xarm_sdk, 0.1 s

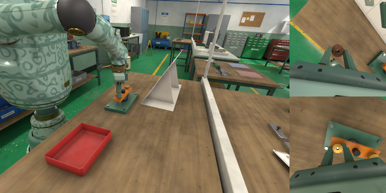R 435 -60 86, 0 -1 -100, -22 97 -1, 28. L 438 337 143, 33 8 -94, 25 -97 0, 35. Base. Camera 523 -742 425, 6 89 -46, 100 -4 6
right.set_servo_cartesian([434.8, -60.4, 86.2, -179.6, -0.4, -167.0])
right.set_gripper_position(220)
left.set_servo_cartesian([437.8, 336.7, 143.5, 179.9, -19.8, 14.4])
left.set_gripper_position(273)
base.move(0.0, 0.0, 0.0)

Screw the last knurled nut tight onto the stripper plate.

right.set_servo_cartesian([434.3, -60.8, 85.7, -179.7, -0.2, -197.4])
right.set_gripper_position(150)
left.set_servo_cartesian([437.6, 336.6, 144.0, 179.9, -19.9, 14.4])
left.set_gripper_position(195)
base.move(0.1, 0.0, 0.0)
